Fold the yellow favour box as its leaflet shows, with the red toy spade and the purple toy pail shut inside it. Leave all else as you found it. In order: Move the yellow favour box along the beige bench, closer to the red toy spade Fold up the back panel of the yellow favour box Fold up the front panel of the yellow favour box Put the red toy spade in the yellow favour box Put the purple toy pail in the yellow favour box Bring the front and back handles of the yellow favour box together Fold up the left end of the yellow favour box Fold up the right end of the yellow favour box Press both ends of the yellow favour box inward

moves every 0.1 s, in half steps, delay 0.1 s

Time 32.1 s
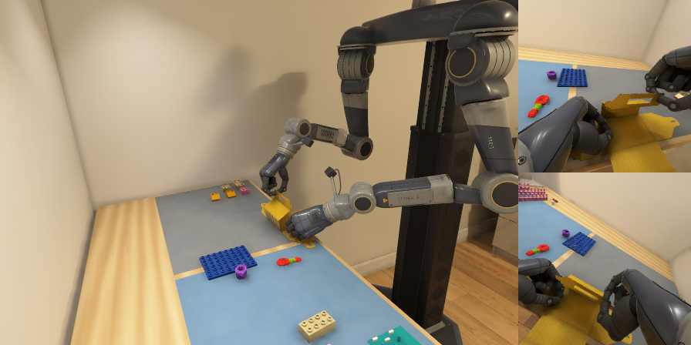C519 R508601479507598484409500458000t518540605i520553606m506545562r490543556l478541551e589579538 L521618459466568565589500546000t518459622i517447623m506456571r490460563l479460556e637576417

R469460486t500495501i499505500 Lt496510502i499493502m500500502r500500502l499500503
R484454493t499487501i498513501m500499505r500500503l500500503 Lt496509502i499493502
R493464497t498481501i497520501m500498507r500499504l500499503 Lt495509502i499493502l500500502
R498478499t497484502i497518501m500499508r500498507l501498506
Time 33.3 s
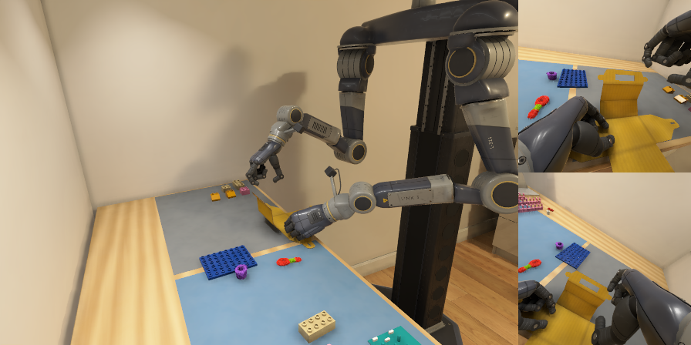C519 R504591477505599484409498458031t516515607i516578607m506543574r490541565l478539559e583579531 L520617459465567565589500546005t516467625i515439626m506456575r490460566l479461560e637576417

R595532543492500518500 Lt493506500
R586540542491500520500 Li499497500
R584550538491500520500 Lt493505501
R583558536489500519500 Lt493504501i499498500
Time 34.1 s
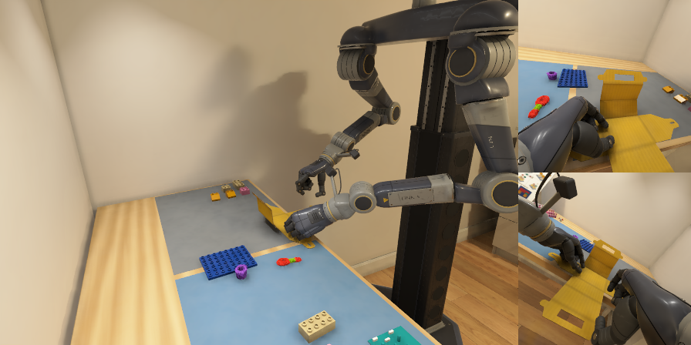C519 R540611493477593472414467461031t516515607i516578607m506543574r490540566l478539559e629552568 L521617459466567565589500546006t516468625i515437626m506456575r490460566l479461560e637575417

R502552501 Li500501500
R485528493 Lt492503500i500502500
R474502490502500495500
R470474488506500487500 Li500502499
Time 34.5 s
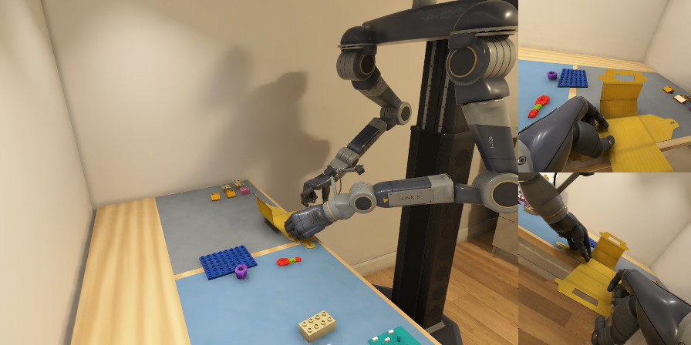C519 R542622494474591469416463461031t516515607i516578607m506543574r490540566l478539559e633553562 L521617459465567565589500546006t515468625i515438626m506456575r490460566l479461560e637576417

R472450489508500482500t500503499i500497500 Lt492502500i500502499
R472438489509500480500t500504500
R469436486509500480500t500509498i501492498m500500497r500500497l501500498
R466440482510500483500t501515497i502487496
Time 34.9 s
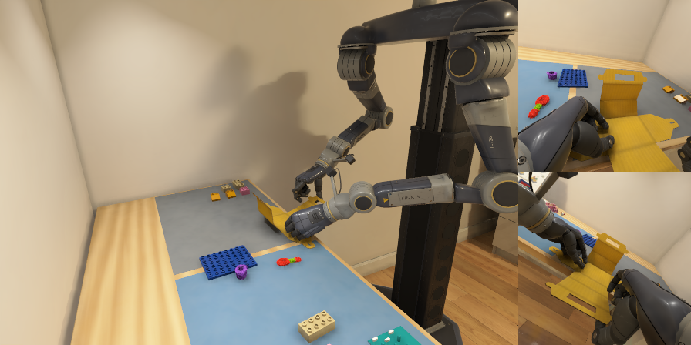C519 R536615491484595473413473460029t516516607i516577607m506543574r490540566l478539559e618558572 L521617459466567565589500546005t516468625i516440625m506456575r490460566l479461560e637575417

R463448481508500486500t501516496i502486495m500500497r500500497l501500497 Lt491502500
R461458480505500489500t502514496i502488495m500500497r500500497l501500498
R460466482504500491500t501508498i501495498m500500497r500500497l501500498
R462474483504500491500t501504500i500498501m500500497r500500497l500500498
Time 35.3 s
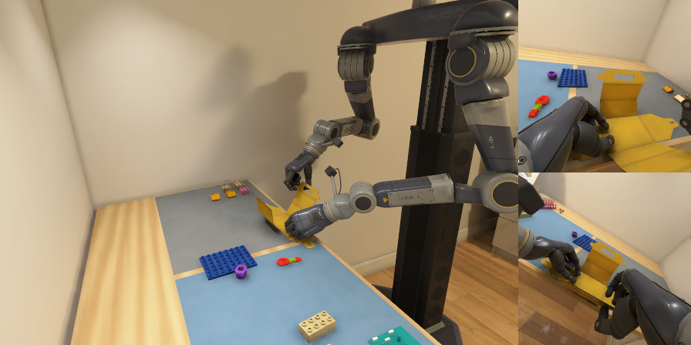C519 R528602487496598479410487458004t517533603i519561602m506543570r490540562l479539556e605567567 L521617459466567565589500546005t516467625i516440625m506456575r490460566l479461560e637575417

R464482483503500493500t500501500i499501502m500500497r500500497l500500498
R468488488505500494500t500502499i500500501m500500497l500500498 Lt491501499
R474492490505500494500t500504497i500498499m500500497r500501497l500501498
R482496492502500495500t501508496i502490496m500500497l500501498
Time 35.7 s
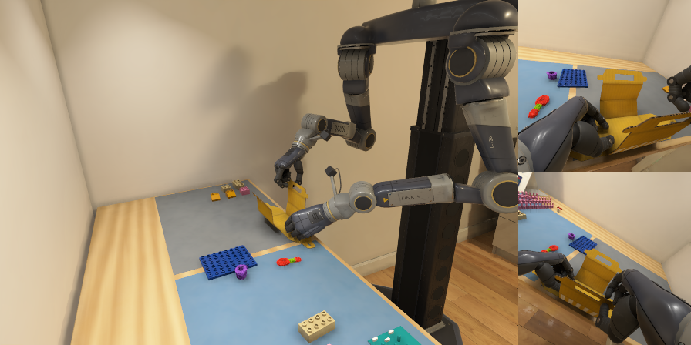C519 R520597484502598482410494458001t518536604i519560603m506544567r491540559l479540554e597575554 L521617459466567566589500546004t515467625i516440625m506456575r490460566l479461560e637575417

R485500493502500495500t503517491i503484494r499501498
R487502499t502515493i502486496m500501498r499501499l500501499
R487504499502502496500t502516492i502487495l500501499
R482512496t502517490i502486494r500502499
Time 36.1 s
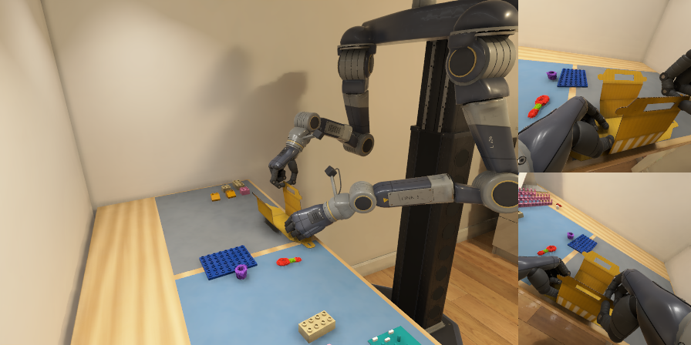C519 R517597482506598484410499457000t518540603i520554603m507544563r490541557l479541552e593577546 L521617460466567566589500546004t515467624i516440625m506456575r490460566l479461560e637575417

R475520493t503518488i503485492
R471526491 Lt490501499
R471530491t503518488i503484491
R473528492
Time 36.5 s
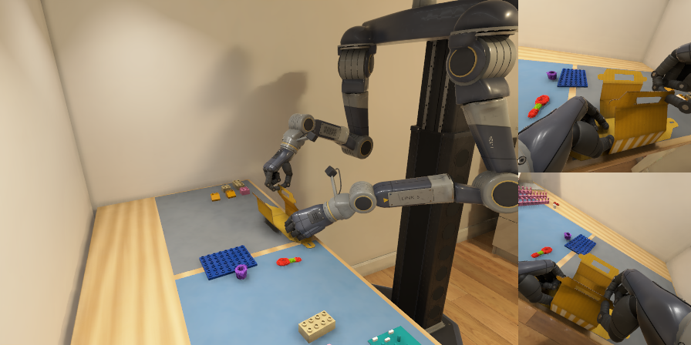C519 R512599480507598484409500458000t518540604i519554604m507545563r490543556l478542551e590578541 L521617460466567566589500546004t515467624i516440625m506456575r490460566l479461560e637576417

R475526493
R475524493t503519486 Lt490500499
R478522494
R493508501
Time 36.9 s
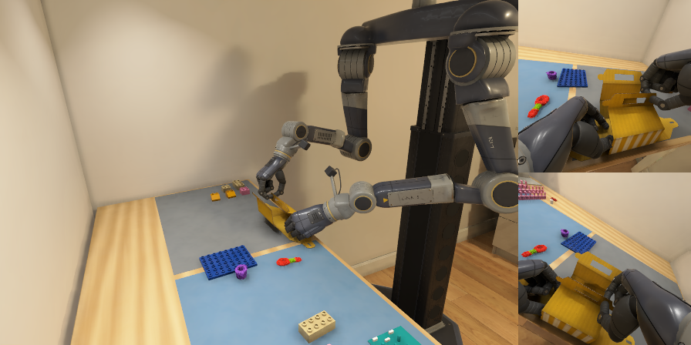C519 R506604477508598484409501458000t518540605i519553605m507545563r490543556l478542551e588579536 L521617460466567566589500546005t515467624i516440625m506456575r490460566l479461560e637576417

R513496510
R525490513
R528490515t502517489i503486491
R530488516t501506497i501495498
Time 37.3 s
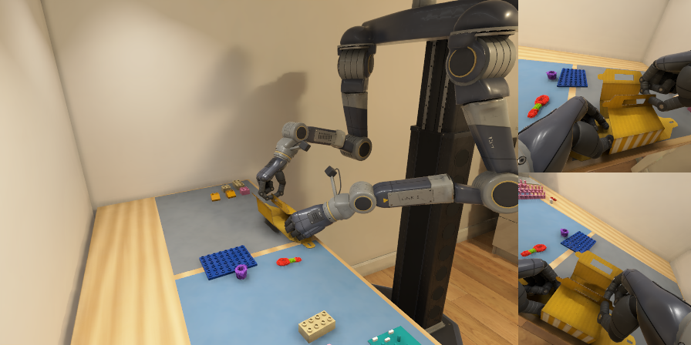C519 R508604478507598484409500458000t518540605i519553605m507545563r490543556l478541551e589579538 L521617460466567566589500546004t515467624i516440625m506456575r490460566l479461560e637575417

R530484516t500499500i500501500
R525488513t500497500i500502500 Lt490501500
R516492509t500496500i500504500
Rt500495500i499504500
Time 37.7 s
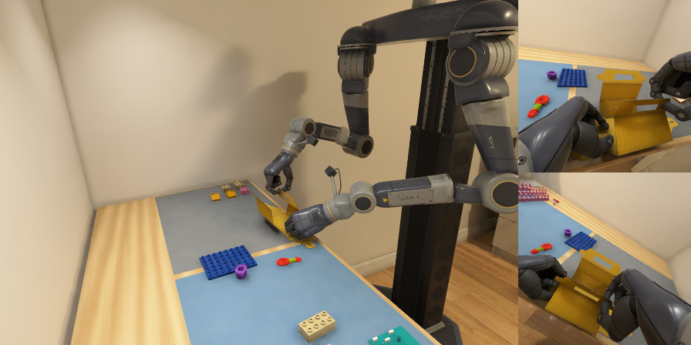C519 R513601481507599484409500459000t518539605i519554606m507545563r490543556l478541551e592578544 L521617460466567566589500546004t515466624i516440625m506456575r490460566l479461560e637576417

Rt499488500i498512501m500499505r500500503l500500503
Rt498482502i497520502m500499506r500499504l500499503
Rt498484502i498519501m500500507r500498507l501498506
Rt498489502m500500506r500499504l500499504
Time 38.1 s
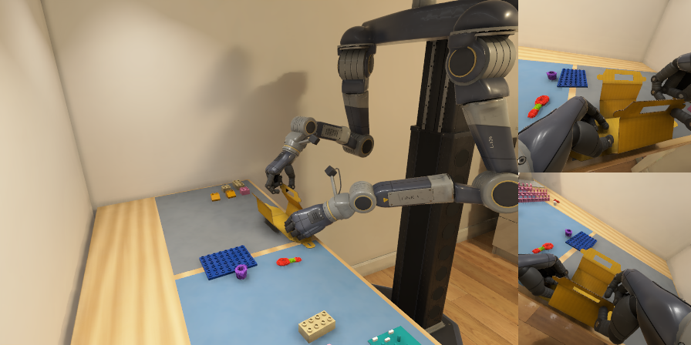C519 R514601482507598484409500458008t518530605i518562606m507544565r490542557l478541552e593578545 L521617460466567566589500546003t515466624i516440625m506456575r490460566l479461560e637575417

Rt498495500i499505500m500500505r500500504l500500503
Rr500500502l500500502
Rt501499499m500500502r500500502
Rr500500502
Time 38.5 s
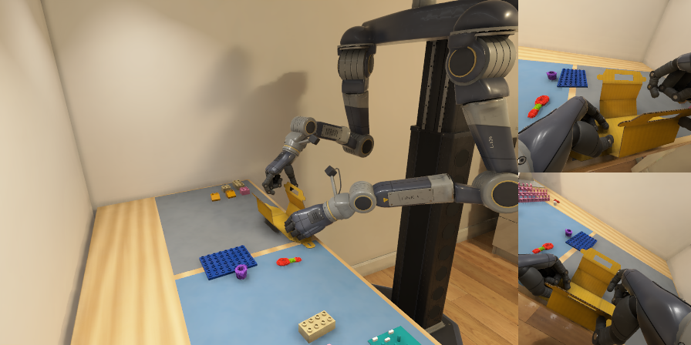C519 R514601481507598484409500458030t515516607i516578607m507544573r490541564l478540557e593578544 L521617460466567566589500546003t515466624i516440625m506456575r490460566l479461560e637575417

Rr500500502l500500501
Rr500499501 Lt491502499
Rr500499501l500499501
R505486504 L503502497
R515466516498500499500 L505484494t491502500
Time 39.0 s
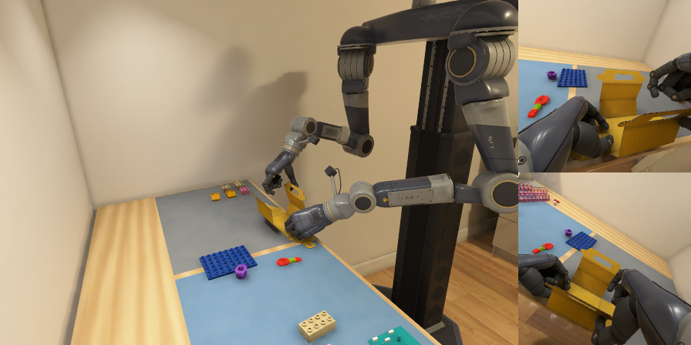C519 R514600482507598484409500458030t516516607i516578607m507544574r490540566l478539559e593578544 L521617460466567566589500546004t515466624i516440625m506456575r490460566l479461560e637576417

R512456527495500498500l501500500 L508466482496502500500t493510500i500493500
R497458536491498496500 L512450468495506502500t500509501
R476470544487500494500 L512454464492514503500t507505500
R455482550484500493500 L504470467487524505500t508500500
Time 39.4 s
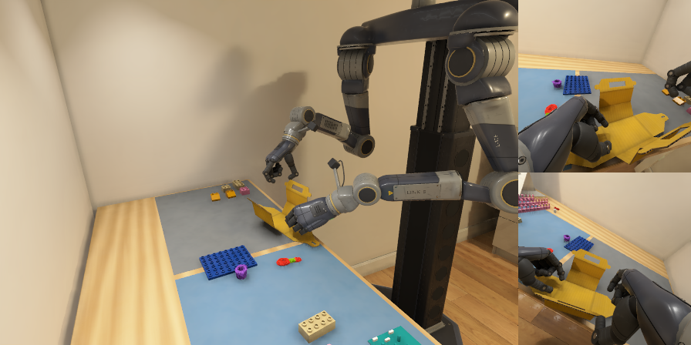C519 R514592488509597479409500458030t516516607i516578607m507544574r490540566l479539559e594578544 L523609454468570564590502543015t508475624i516434625m506456575r490460566l479461560e638574412

R439492556481500489500 L495480472482528505500i499499500
R426498561479500488500 L492484474481530507500
R418502564476500489500 L492486474481532507500
R417502565476500489500e391486421 L493488473480534506500
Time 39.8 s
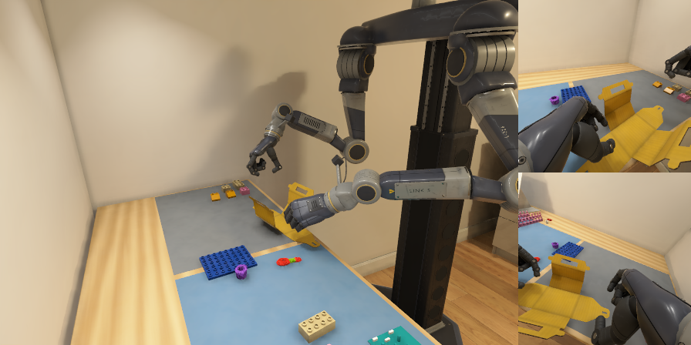C519 R500590499517592465409501458030t516516607i516578607m507544574r490540566l479539559e585579530 L522606448479577560597510522014t515474624i515433625m506456575r490460566l479461560e632565393

R439500551481500493500e408482447 L492488474480532506500e428404412
R474498523 L493486477482532505500e420390426
L497486477482532505500e416378439
L496486474482530505500e435404464
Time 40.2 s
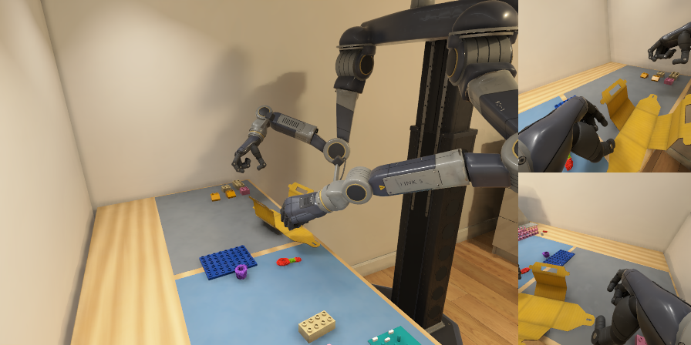C519 R489590507521586454409500458030t516516607i516578607m507544574r490540566l479539559e567576519 L521603442490585552599515495014t515474624i515433625m506456575r490460566l479461560e616544374

L494488475482528505500
L494488480482530505500
L494488480481532507500
L495488478481532507500
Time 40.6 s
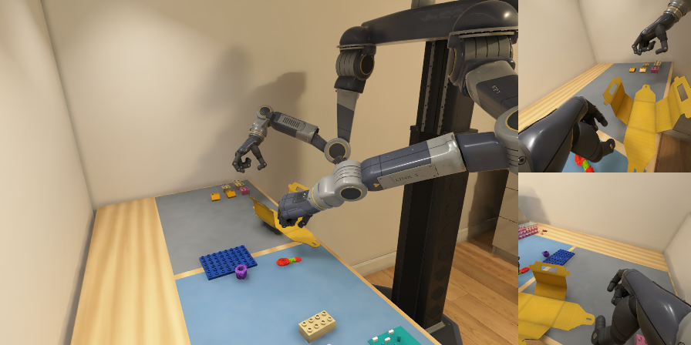C519 R490590507521587455409500458030t516516607i516578607m507544574r490540566l479539559e568576519 L519601437496590543595516474014t515474624i515433625m506456575r490460566l479461560e608533369

L496488476480532504500
L496488476480534504500
L496488476480534506500e478488501
L495490478480532506500e476482500
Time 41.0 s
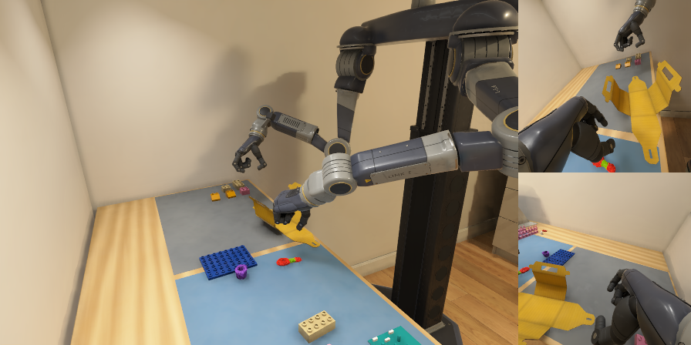C519 R490590507521587455409500458030t516516607i516578607m507544574r490540566l479539559e568576519 L518599430502596528583514446014t515474624i515433625m506456575r490460566l479461560e607534370

L496488476481532507500e475484502
L496488476482532505500
L496490476480530504500
L497492479480532506500
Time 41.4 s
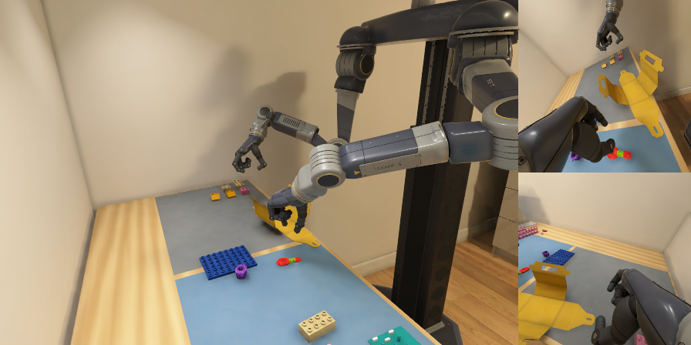C519 R490590507521587455409500458030t516516607i516578607m507544574r490540566l479539559e568576519 L517597424502599513567508426014t515474624i515433625m506456575r490460566l479461560e602530370

L496498480482528505500
L500520487488520503500
L500534491492512503500
L502530496e490510508
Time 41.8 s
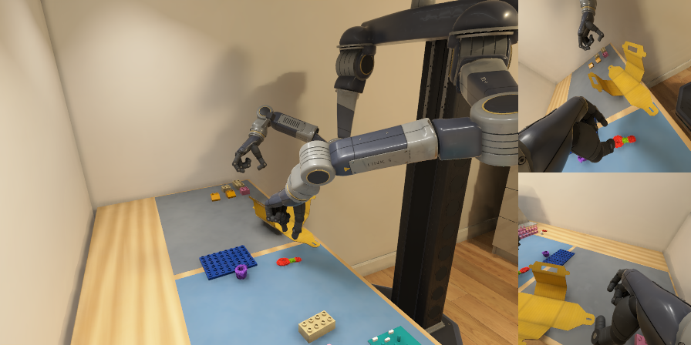C519 R490590507521587455409500458030t516516607i516578607m507544574r490540566l479539559e568576519 L516599419500600501552501415014t515474624i515433625m506456575r490460566l479461560e598528371

L501516498498502499500
hold
hold
hold
hold
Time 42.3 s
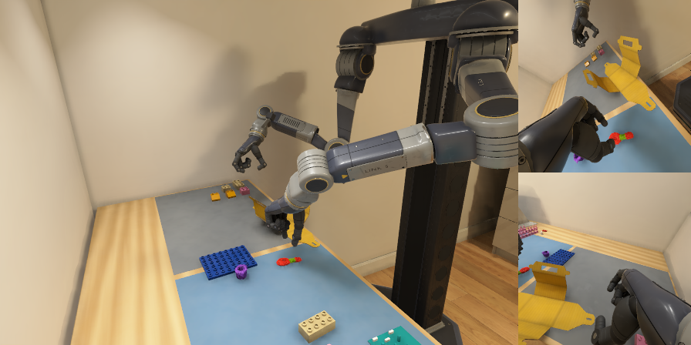C519 R490590507521587455409500458030t516516607i516578607m507544574r490540566l479539559e568576519 L516603419500600500550500414014t515474624i515433625m506456575r490460566l479461560e596529372

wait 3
L504514502499504502500
L505528502499506502500
L506534501500506500500
L504532500500506500500
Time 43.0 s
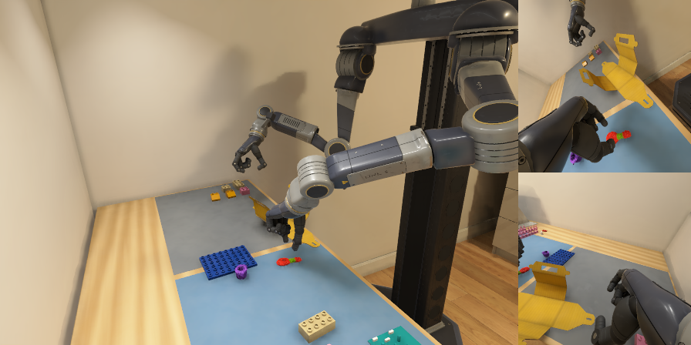C519 R490590507521587455409500458030t516516607i516578607m507544574r490540566l479539559e568576519 L516607419500600499548500412014t515474624i515433625m506456575r490460566l479461560e596532373

L504532502500506500500
L504532502
L504534502500502500500
R504498502 L502530501e493514510
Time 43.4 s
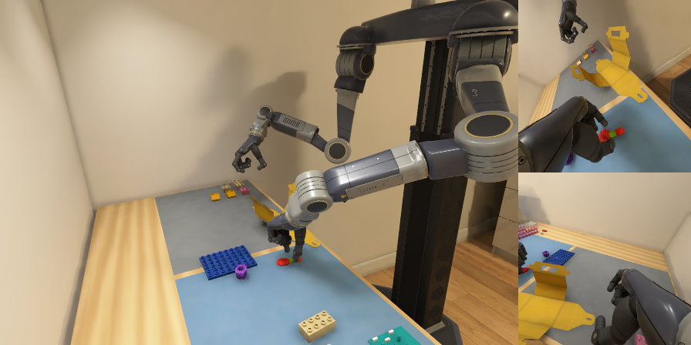C519 R490590507521587455409500458030t516516607i516578607m507544574r490540566l479539559e568576519 L517614419500600500545500411014t515474624i515433625m506456575r490460566l479461560e596536376

L502518501e493506506
hold
hold
Lt500497500i500503500
Lt500496500i500504500
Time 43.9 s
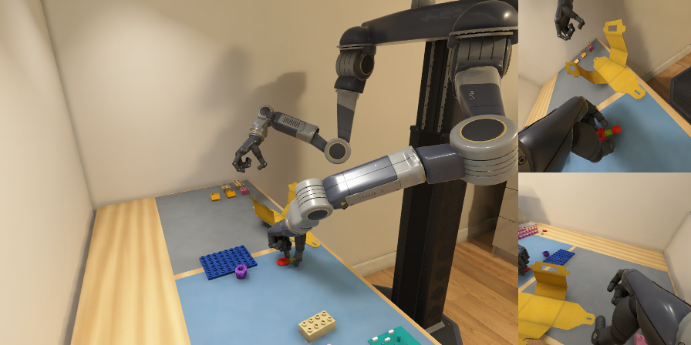C519 R490590507521587455409500458030t516516607i516578607m507544574r490540566l479539559e568577519 L517617419500600500545500410014t515474624i515433625m506456575r490460566l479461560e595538377

Lt500496500
Lt500496500i500505500
Lt500497500i500505500
Lt500497500i501505500
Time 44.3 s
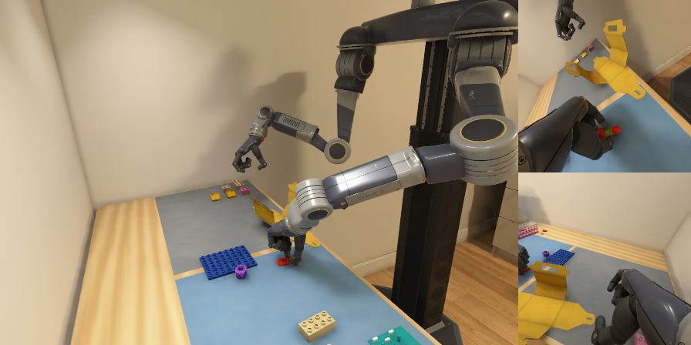C519 R490590507521587455409500458030t516516607i516578607m507544574r490540566l479539559e568577519 L517617419500600500545500411008t515469624i515437626m506456575r490460566l479461560e595538377

Lt500497500i501506500
Lt500497500i501506500
Lt500496500i501506500
Lt500496500i501507499
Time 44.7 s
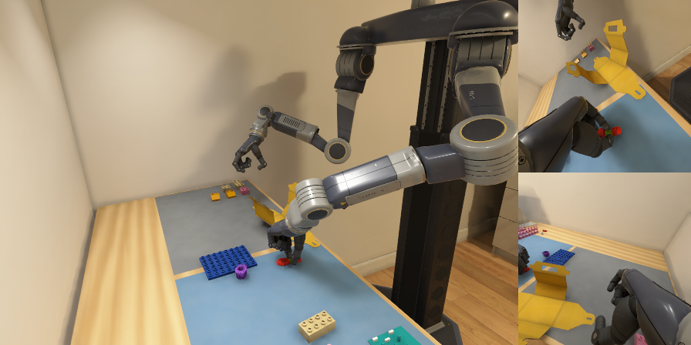C519 R490590507521587455409500458030t516516607i516578607m507544574r490540566l479539559e568576519 L517617419500600500545500411001t515465624i516442626m506456575r490460566l479461560e595538377

Lt500496500i501507499
Lt500495500i501507499
Lt500494500i501507499
Lt500493500i500504499
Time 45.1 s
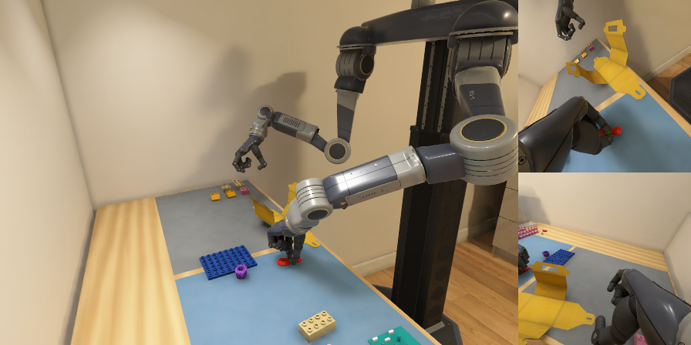C519 R490590507521587455409500458030t516516607i516578607m507544574r490540566l479539559e568577519 L517617419500600500545500411000t515464625i516445626m506456575r490460566l479461560e595538377

Lt500495498i501506498
Lt500493498i501507498m500500498r500500498l500500499
Lm500500497l500500498
Lr500500497
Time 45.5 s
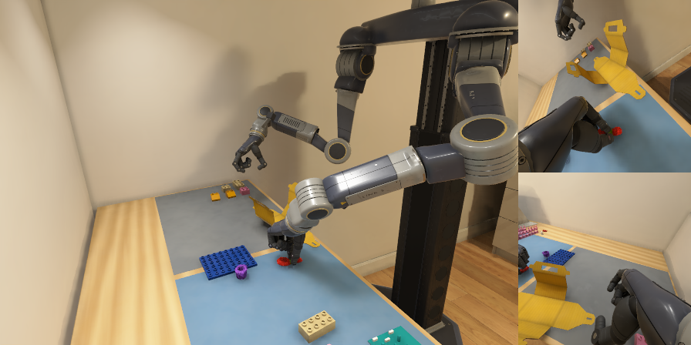C519 R490590507521587455409500458030t516516607i516578607m507544574r490540566l479539559e568577519 L517617419500600500545500411000t515464626i517448626m506456574r490460565l479461559e595538377

Lm500500498r500499498l500499498
hold
Lm500500499
L502500501
L502484501m500500499
L502464501
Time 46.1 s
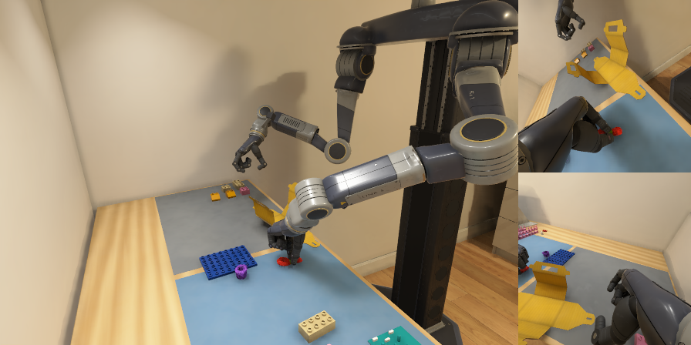C519 R490590507521587455409500458030t516516607i516578607m507544574r490540566l479539559e568577519 L517617419500600500545500411000t515464626i517448626m506456571r490459563l478460557e595538377

L502448501
L504442502e501466483
L503438503e501462483
L502436505500498500500e500464485
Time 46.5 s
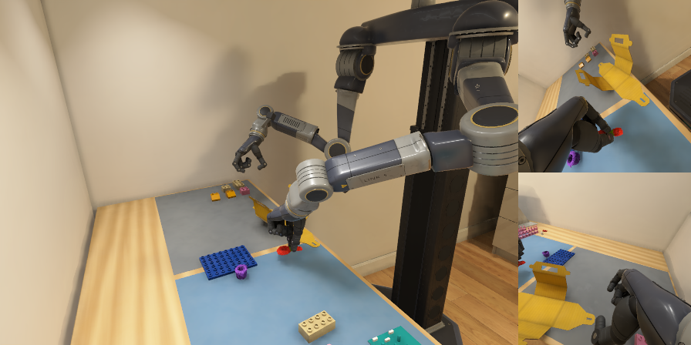C519 R490590507521587455409500458030t516516607i516578607m507544574r490540566l479539559e568577519 L517606419500600499545500411000t515463626i517448626m506456570r490459563l478460557e596533374

L500440515500494500500e499468488
L499448526500488500500e498468490
L496460542500482500500e492470494
L494470557500474500500e483470499
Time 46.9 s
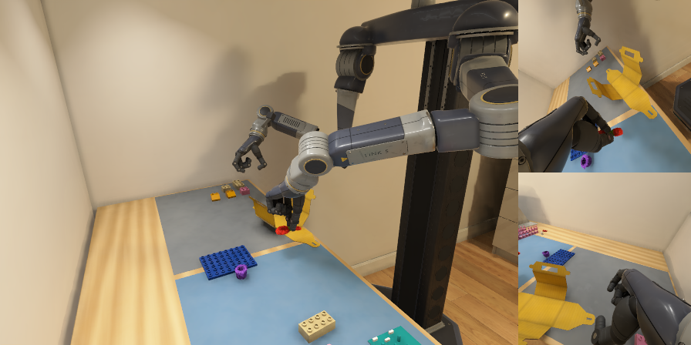C519 R490590507521587455409500458030t516516607i516578607m507544574r490540566l479539559e568576519 L516594423500600499551500414000t515463626i517448626m506456570r490459563l478460557e596525371

L494478570500468500500e472464505
L494482576500464500500e457450511
L494484581502464501500
L495484583502464501500e448472527
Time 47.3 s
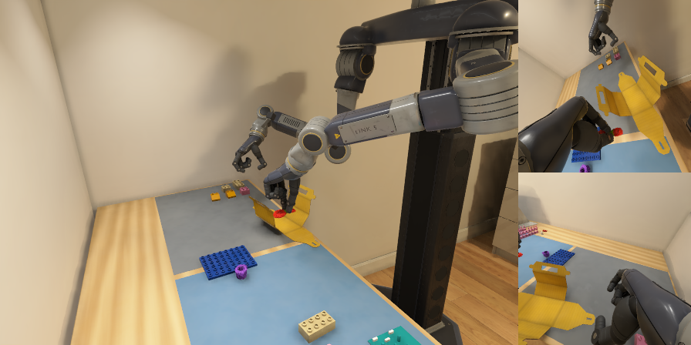C519 R490590507521587455409500458030t516516607i516578607m507544574r490540566l479539559e568576519 L514589438500600499570499428000t515463626i517448626m506456570r490459563l478460557e590516371

L495484583502462501500e452506533
L493482583502460501500
L492482580499460502500
L492482580499462502500
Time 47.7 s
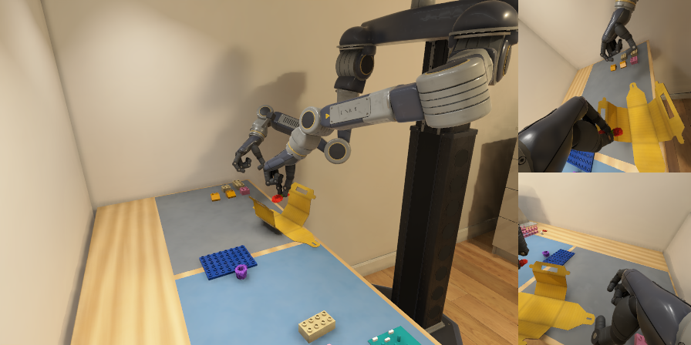C519 R490590507521587455409500458030t516516607i516578607m507544574r490540566l479539559e568577519 L513586456501600500587499450000t515463626i517448626m506456570r490459563l478460557e579515378

L492484580501462503500e445526563
L494490574502466501500e447520568
L496506553500474500500e462518555
L497520530500484500500e479518537
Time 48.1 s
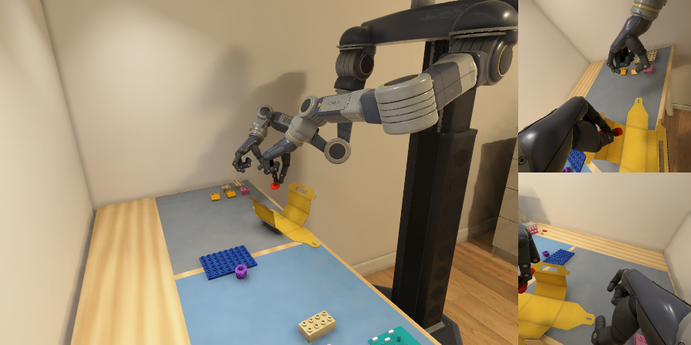C519 R490590507521587455409500458030t516516607i516578607m507544574r490540566l479539559e568576519 L511583473500600500597500475000t515463626i517448626m506456570r490459563l478460557e567520392

L501518516499492502500
L503510508
L503504503
hold
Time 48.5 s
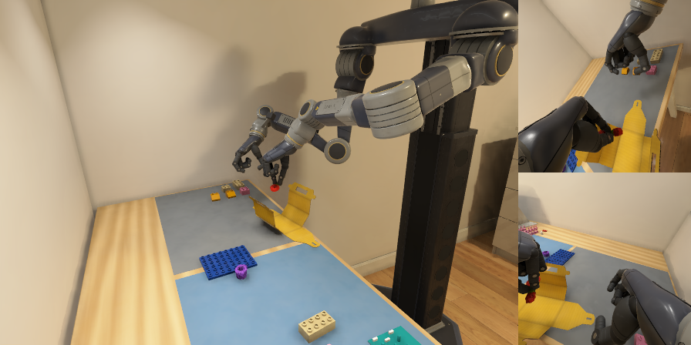C519 R490590507521587455409500458030t516516607i516578607m507544574r490540566l479539559e568576519 L510587476500600499598500480000t515463626i517448626m506456570r490459563l478460557e564523397

hold
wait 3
L503498497
L503498497500498500500
hold
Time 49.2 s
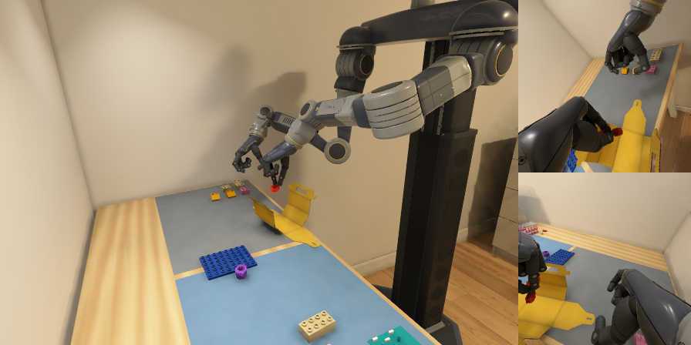C519 R490590507521587455409500458030t516516607i516578607m507544574r490540566l479539559e568576519 L510587476500600499598500480000t515463626i517448626m506456570r490459563l478460557e564523397

hold
hold
L503542499
L503584499e509544509
L503594499e511548514
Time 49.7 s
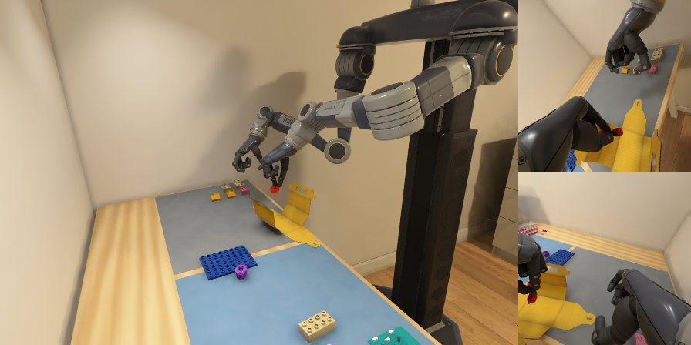C519 R490590507521587455409500458030t516516607i516578607m507544574r490540566l479539559e568576519 L510590476500600499598500481000t515463626i517448626m506456570r490459563l478460557e564525398

L503582497e512542512
L503568497e510536511
L503552499e508530510
L503538499e505520509
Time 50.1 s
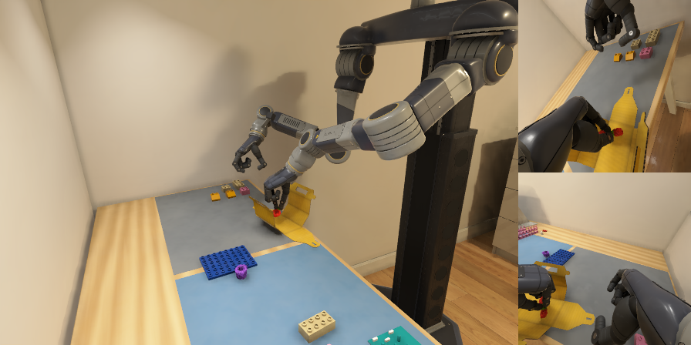C519 R490590507521587455409500458030t516516607i516578607m507544574r490540566l479539559e568576519 L511609475500600499598500481000t515463626i517448626m506456570r490459563l478460557e567535401

L503528499
L503516499
hold
hold
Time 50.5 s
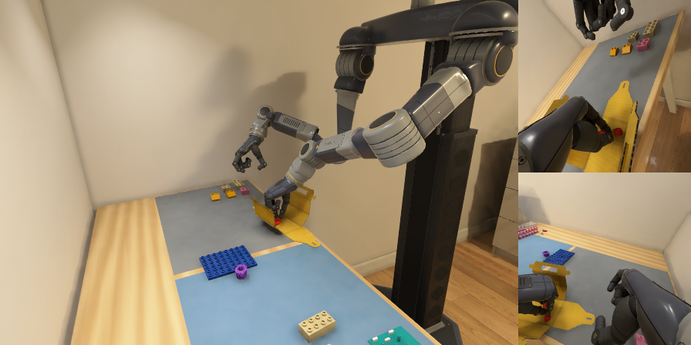C519 R490590507521587455409500458030t516516607i516578607m507544574r490540566l479539559e568577519 L511616475500600499598500481000t515463626i517448626m506456570r490459563l478460557e567538402

hold
Lt500495498i501504499
Lt500501499i500496500m500500502r500500501l501501501
Lt500508499i499488500m500500504r500500502l500500502
Lt500510499i498482500
Lt500509499i498484499r500500502l500500502
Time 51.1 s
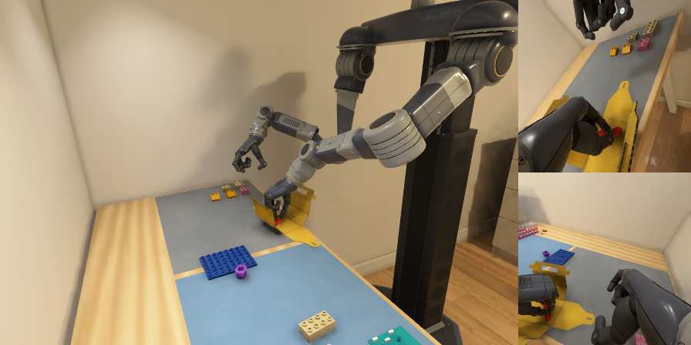C519 R490590507521587455409500458030t516516607i516578607m507544574r490540566l479539559e568577519 L511616475500600499598500481003t515467625i516443627m506456573r490459564l479460558e568538402

Lt500505500i499493499
hold
Li500502500
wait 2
L502482501
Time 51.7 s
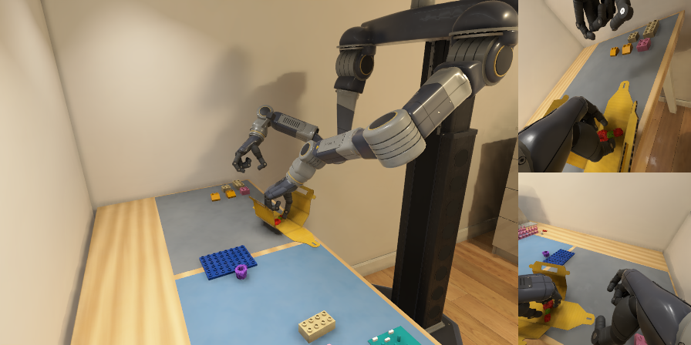C519 R490590507521587455409500458030t516516607i516578607m507544574r490540566l479539559e568577519 L511616475500600499598500481015t515474625i515432626m506456574r490459566l479461560e568538402

L502454501
L501430498e491466485
L502418496500498500500e488454483
L500414491498496499500t500508500i500492500e488450483
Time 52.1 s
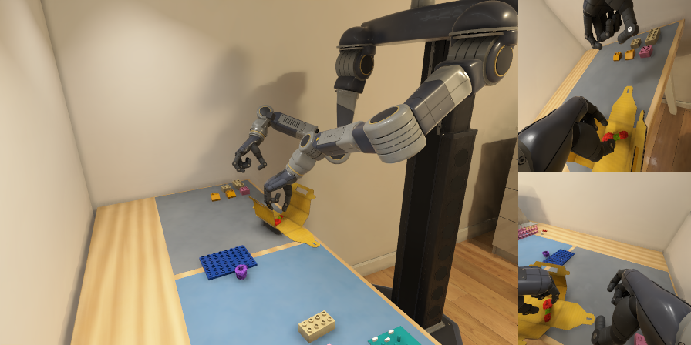C519 R490590507521587455409500458030t516516607i516578607m507544574r490540566l479539559e568577519 L511607475500600499598500481015t515474625i515432626m506456574r490459566l479461560e567534400

L494420480496492498500t500510500i500490500e491454485
L488432464493488497500e493456486
L482448448490484498500e497464488
L475466434486478498500e499470488
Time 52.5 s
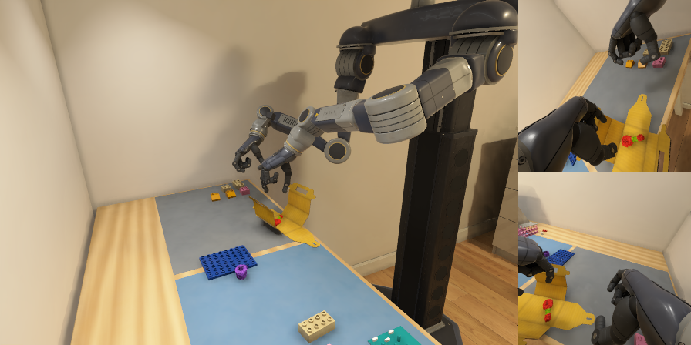C519 R490590507521587455409500458030t516516607i516578607m507544574r490540566l479539559e568576519 L509590470501600497599499487028t515482625i515424626m506456574r490459566l479461560e565524396

L470480420484472497500e499478493
L467490413482470496500e498480495
L466494407482468496500e496480498
L464496406480468495500
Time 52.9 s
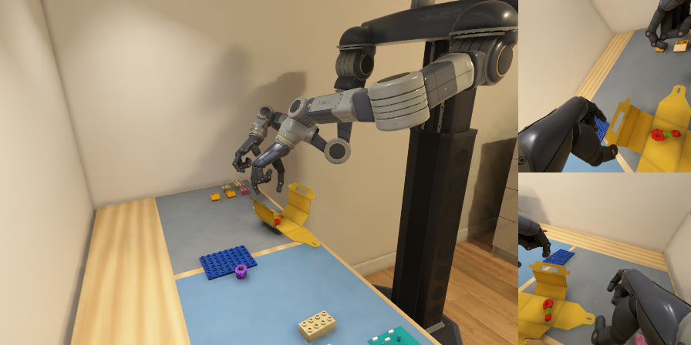C519 R490590507521587455409500458030t516516607i516578607m507544574r490540566l479539559e568577519 L503585453505599486600496507030t515484625i515422626m506456574r490459566l479461560e565518394

L466496407480468495500
L466496407479468497500
L465494405479470497500e490490513
L466498407481470498500e488492517
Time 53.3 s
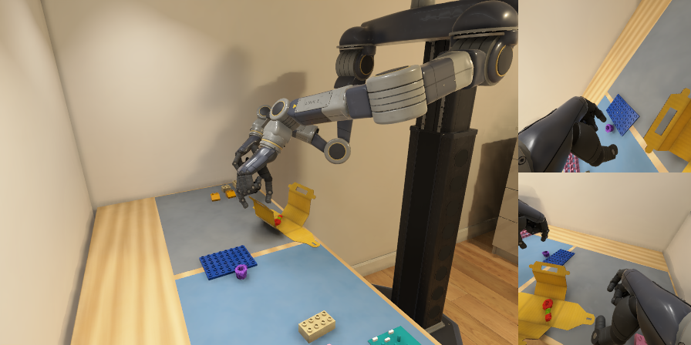C519 R490590507521587455409500458030t516516607i516578607m507544574r490540566l479539559e568577519 L495584432514596474595495532030t515484625i515422626m506456574r490459566l479461560e564516395

L466502412481470498500e484498526
L471516425484474497500
L477534439487480499500
L486552458491486500500
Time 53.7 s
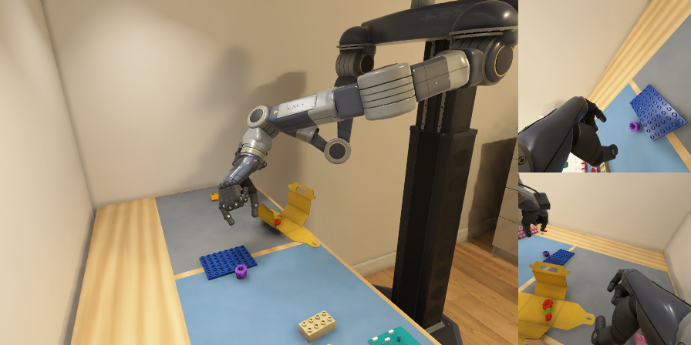C519 R490590507521587455409500458030t516516607i516578607m507544574r490540566l479539559e568576519 L487585412523591465585498552030t515484625i515422626m506456574r490459566l479461560e561516400

L495564478
L500558491497498501500
L502540496
L500520500
